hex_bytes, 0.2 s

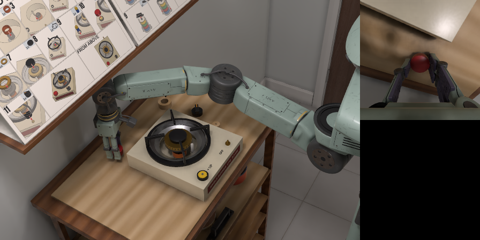R -283 1125 1059, 0 100 0, -20 0 -98, 41. Base. Camera 1172, -5 69 72, 100 7 0

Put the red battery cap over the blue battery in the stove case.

87C99176D7D87E867FAF0800800800
